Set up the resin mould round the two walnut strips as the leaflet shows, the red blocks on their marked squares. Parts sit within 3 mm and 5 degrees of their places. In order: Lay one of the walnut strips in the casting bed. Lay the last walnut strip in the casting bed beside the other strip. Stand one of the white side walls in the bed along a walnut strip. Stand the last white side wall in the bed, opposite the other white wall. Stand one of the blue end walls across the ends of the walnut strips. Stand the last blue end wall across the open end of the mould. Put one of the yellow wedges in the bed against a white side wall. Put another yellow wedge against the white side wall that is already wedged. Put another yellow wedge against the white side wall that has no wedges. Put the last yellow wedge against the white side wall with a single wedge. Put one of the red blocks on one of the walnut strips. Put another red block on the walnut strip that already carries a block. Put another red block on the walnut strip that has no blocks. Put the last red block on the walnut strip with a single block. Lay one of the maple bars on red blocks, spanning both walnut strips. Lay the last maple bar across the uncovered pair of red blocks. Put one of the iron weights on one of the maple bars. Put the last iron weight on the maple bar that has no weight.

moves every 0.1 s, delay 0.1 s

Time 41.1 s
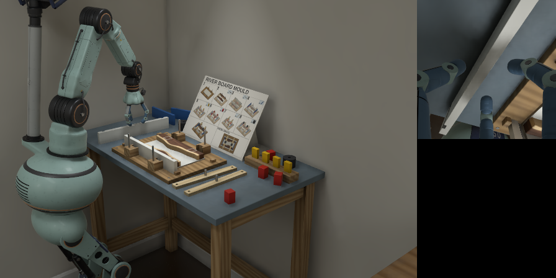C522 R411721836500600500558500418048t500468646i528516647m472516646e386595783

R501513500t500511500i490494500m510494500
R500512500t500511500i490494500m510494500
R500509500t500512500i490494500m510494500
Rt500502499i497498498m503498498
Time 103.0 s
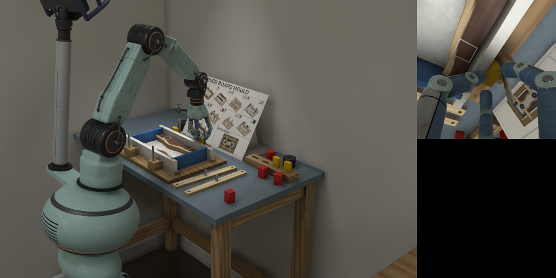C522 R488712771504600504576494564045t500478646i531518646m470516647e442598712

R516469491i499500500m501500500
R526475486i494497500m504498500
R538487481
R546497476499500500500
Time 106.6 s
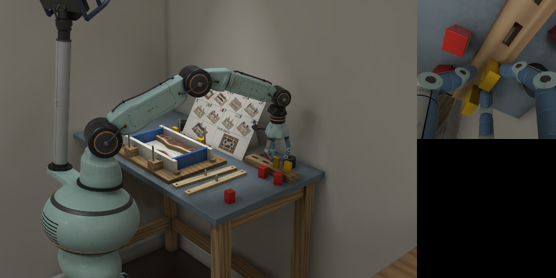C522 R565720730500600500576500565032t500480647i524514646m478512647e486634703

Rt500506500
Rt500506500
Rt500506500
Rt500506500
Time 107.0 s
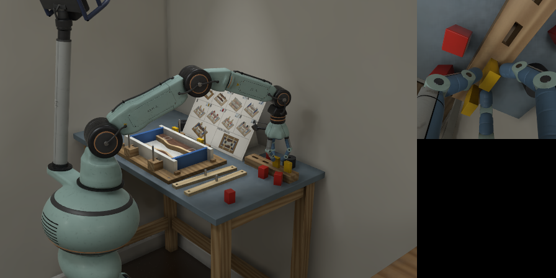C522 R565720730500600500576500565027t500487647i524514646m478512647e486634703

Rt500506500
Rt500506500
Rt500504498i496497499m505497498
Rt500511494i484491494m516491493
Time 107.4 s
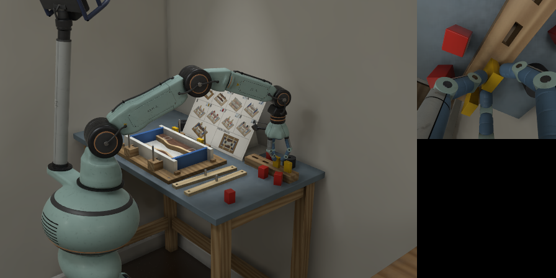C522 R565720730500600500576500565022t500494647i523513646m478512647e486634703

Rt500517488i475486487m525486486
Rt500519487i473485484m527486484
Rt500518488i474486485
Rt500517489m526487485
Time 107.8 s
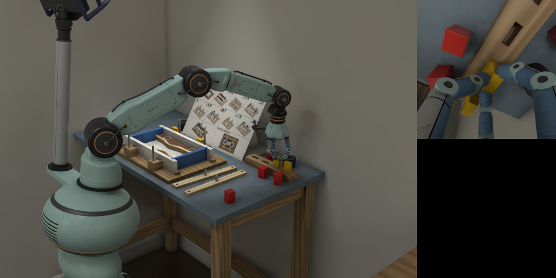C522 R565720730500600500576500565016t500497645i521511646m481510646e486634703

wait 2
R500492500
R499482500
R496469501
R489461502
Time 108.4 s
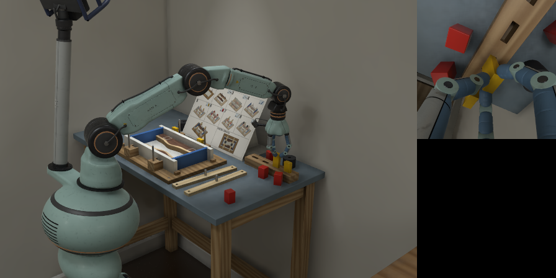C522 R564713730500600500576500565016t500497645i521511646m481510646e484631703

R476459507500499500500
R462464511500497500500t500516490
R450475515500489500500
R444485516499480500500
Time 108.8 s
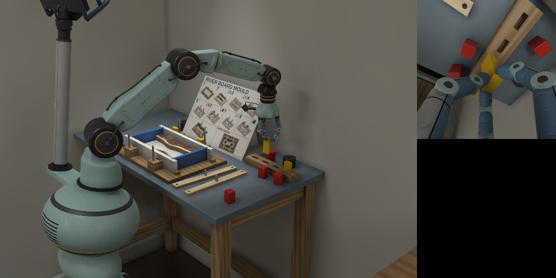C522 R550698734501600500571499571016t500497645i521511646m481510646e471614703

R442492517499470500500
R442496517500462500500
R443498516500458500500
R445498516500457500500
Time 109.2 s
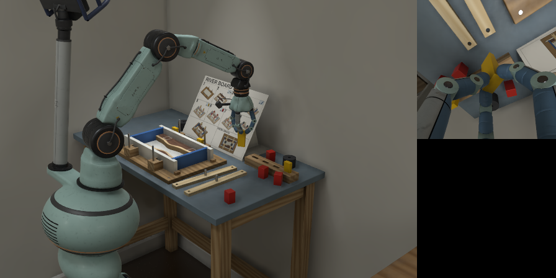C522 R524696741503600500525499597016t500496645i521511646m481510646e453600702

R446498516500457500500
R446497516500456500500
R446497515501456500500
R445498515501456500500
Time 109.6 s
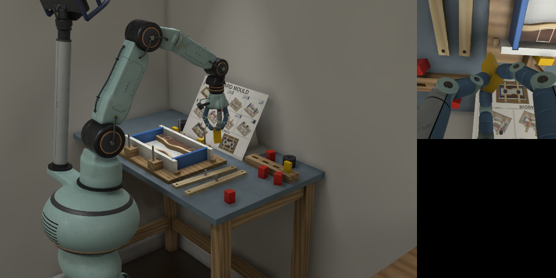C522 R501695748503600502461499592016t500496645i521511646m481510646e439592699

R446498515501457500500
R447497516501457500500t500515490i473487484
R446497516501456501500
R446498516501456501500
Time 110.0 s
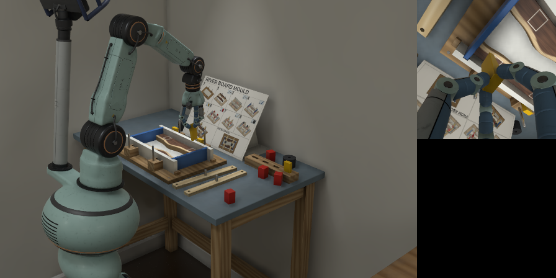C522 R478694755501600505413499550016t500496645i521511646m481510646e429587695

R446498516501456501500
R446497516501457501500
R446497516501457502500
R446498516501457502500
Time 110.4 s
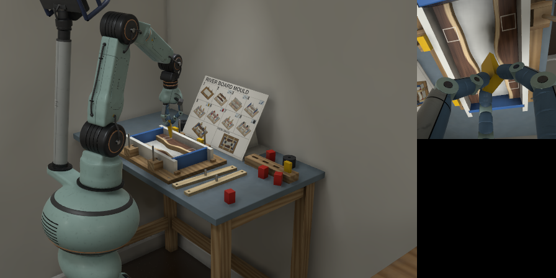C522 R454693762498600505401498486016t500496645i521511646m481510646e423585692

R444500517501461502500
R442502518501466502500
R444509517501475502500
R452517515500485501500
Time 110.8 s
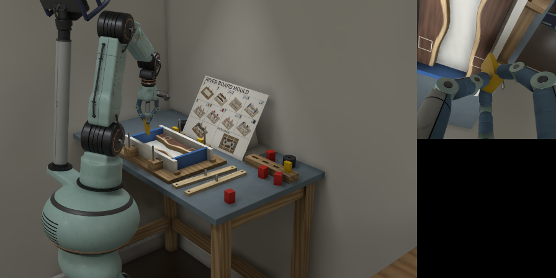C522 R430695769494600504420497440016t500496645i521511646m481510646e420585694

R467524510500493501500t500514491m527488484
R482527506
R494522503
R499515501
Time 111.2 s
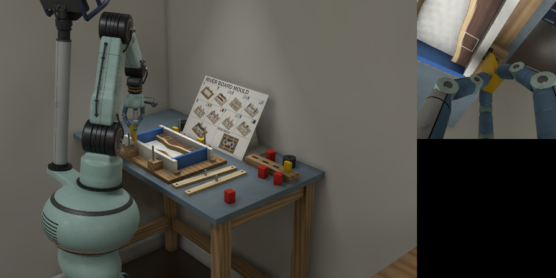C522 R420705772493600503424497435016t500496645i521511646m481510645e420588702

R500508500
R500503500
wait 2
R501501501
R502503502499500501500
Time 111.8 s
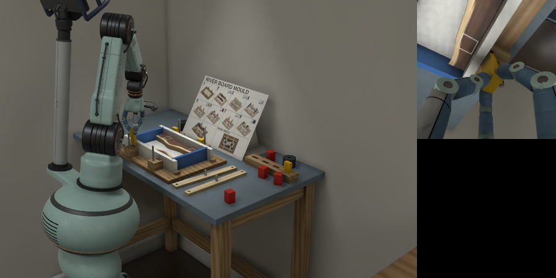C522 R420707772493600504424497435016t500496645i521511646m481510645e420588704

R502504502498500502500
R502504502
R501504501
R500503500
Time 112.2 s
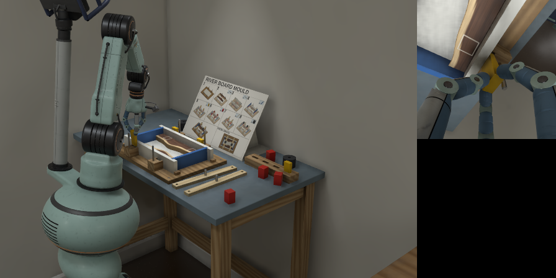C522 R421709772491600502424494435016t500496645i521511646m481510645e421589706

R501502499500499500500
R501502499t500513492
R500503500
R499503501499500499500
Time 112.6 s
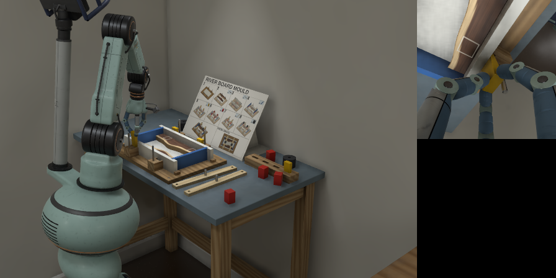C522 R421710772491600502424494435016t500496645i521511646m481510645e421590707

R499504501498500498500
R498505502497500498500
R498506502497500498500
R499505502498500498500
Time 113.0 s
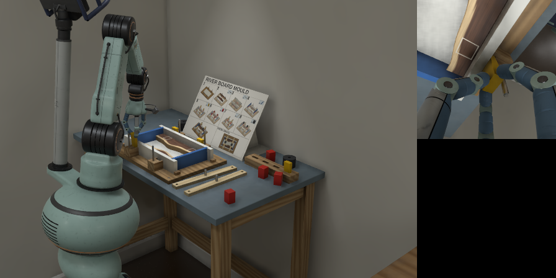C522 R421712773493600498424494435016t500496645i521511646m481510645e420591710

R499505501498500498500
R499506501
R500506501
R501505500
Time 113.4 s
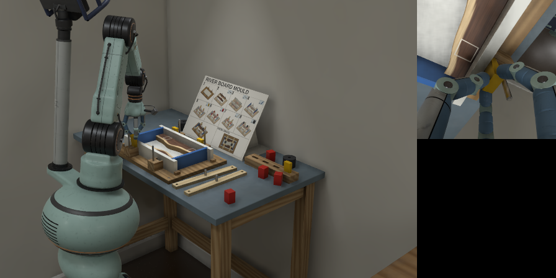C522 R420714773495600496424494435016t500496645i521511646m481510645e420592713

R501505500
R501506500t500513493i472487483
R500506500
R500506500
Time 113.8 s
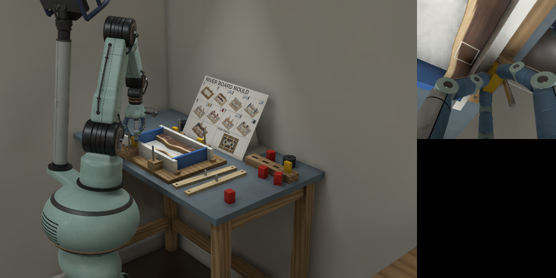C522 R421716773495600496424494435016t500496645i521511646m481510646e421593714

R500505500
R501503500
R500502500
hold
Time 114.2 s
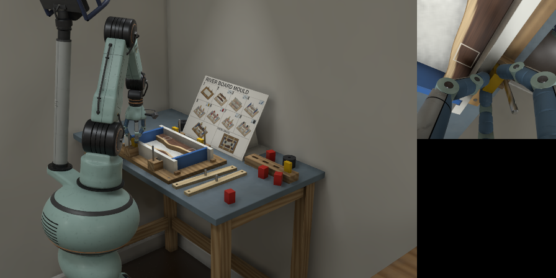C522 R421718773495600496424494435016t500497645i521511646m481510646e421593715

hold
R500500500t500506497i485493493m515493493
R500499500t500499500i499500500m501500500
R500497500t500498500i502501500m498501500
R500495500t500496500i503502500m497502500
R500492500t500484500i508505500m492505500
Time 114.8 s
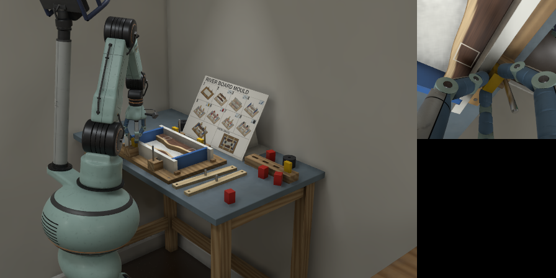C522 R421717773495600496424494435021t500494646i523512646m479511646e421593714

R500488500t500475501i514509500m486509500
R500484500i509506501m491506501
R500483500i502502500m498502500
R500489500i495497500m505498500
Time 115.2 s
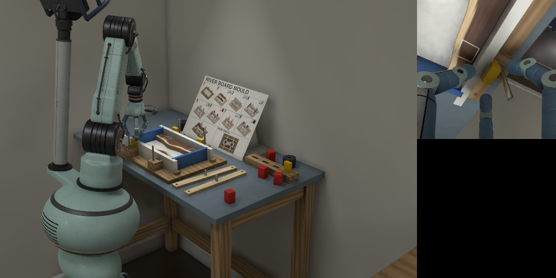C522 R421711773495600496424494435054t500471646i534519647m468518647e420591710

Ri493496500m505498500
Ri495497500
hold
R501500500t500506500i495497500m505497500
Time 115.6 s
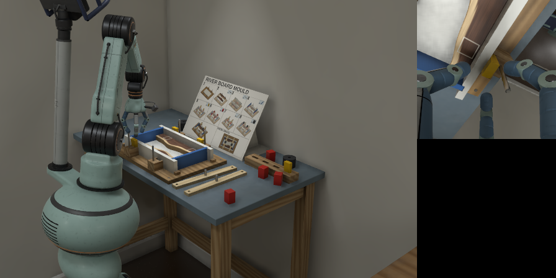C522 R421710773495600496424494435047t500469646i528516647m473516647e420591710

R509501501t500512500i490494500m510494500
R518503502501501499500t500512500i490494500m510494500
R531506504t500512500i489494500m511494500
R540508505502501498500t500511500i489494500m511494500
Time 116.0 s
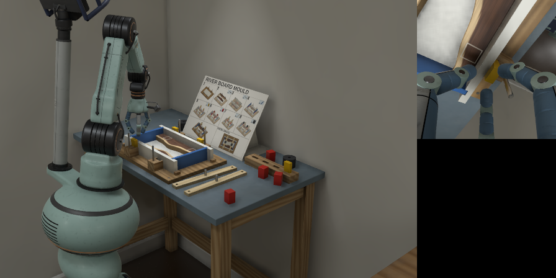C522 R426710774496600497424495436025t500480647i519511647m482511647e422592711

R543511506502502497500t500505498i493496497m507496497
R539513505502502497500t500504500i496498500m504498500
R530515504t500506498i492496496m508495496
R521515503501500498500t500513494i484491491m516491491
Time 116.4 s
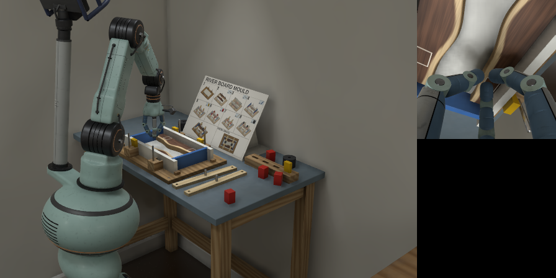C522 R443715776499600499422499437007t500489646i510506646m490506646e428595715

R512514501t500502499i497498498m504498498
R505511500t500502499i497498498m504498498
R501507500t500498501i502501501m499501501
R500504500t500501500i499500500m501500500
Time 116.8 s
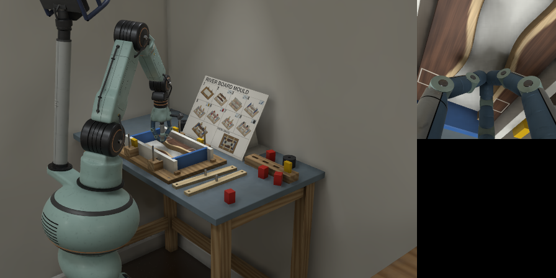C522 R448721777500600500422500437000t500492645i507504644m494504645e430597718

Rt500501500
Rt500506497i492496496m508495495
Rt500498501i502501502m498501502
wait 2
R499504500m499501500
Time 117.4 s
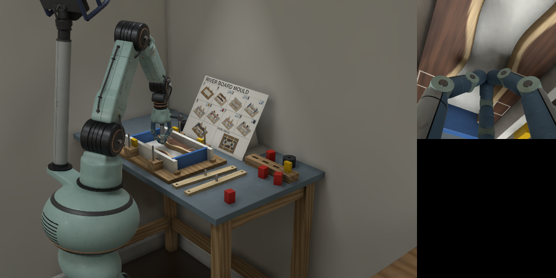C522 R448721777500600500422500437004t500490646i509505646m492505647e430597718

R499509500
R500513500
R500515500
R500513500500501501500
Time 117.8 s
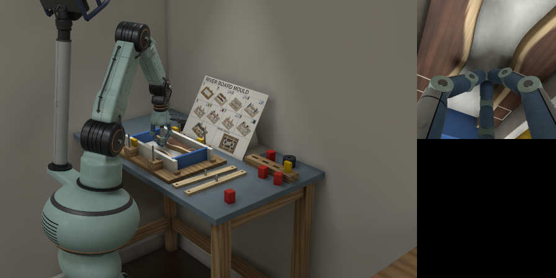C522 R448726777500600500422500437005t500490646i509505647m491505646e431599721

R500510500
hold
hold
R500500500
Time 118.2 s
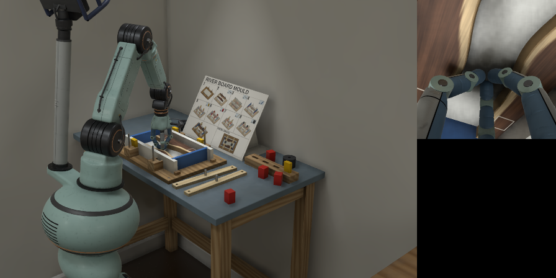C522 R448729777499600500422499438005t500490646i509505647m491505646e432601723

hold
hold
R501500501
R502500501
R502500502
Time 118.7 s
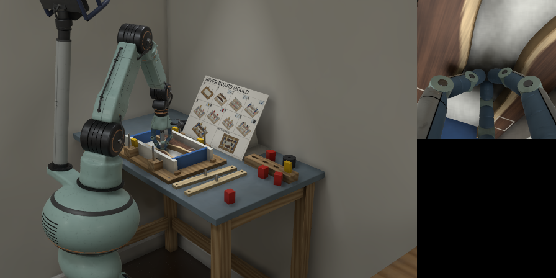C522 R448729777499600500422499438005t500490646i509505647m491505646e432601723

R502500502
R502500502
R502500501
R503500501
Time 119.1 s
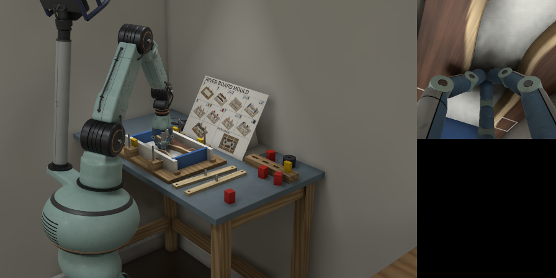C522 R449729778499600500422499438005t500490646i509505647m491505646e432601723

R503500502
hold
hold
hold
R498499499
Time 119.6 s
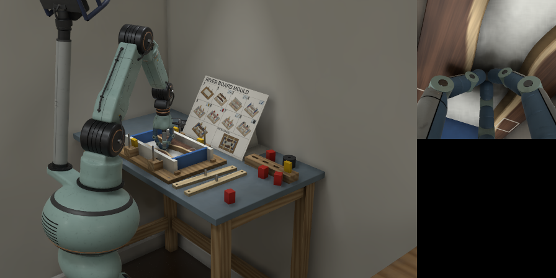C522 R450729778499600500422499438005t500490646i509505647m491505646e433602724

R496497497
R497490497
R498483498
R499481500
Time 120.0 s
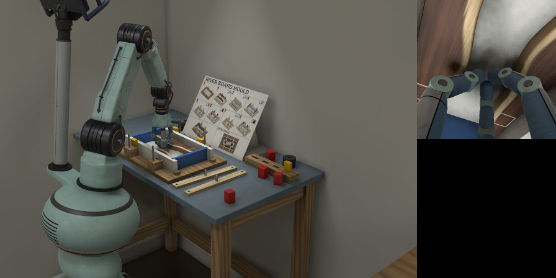C522 R449725777499600500422500438005t500490646i509505647m491505646e431599721

R500483500
R500490500
R500497500
hold
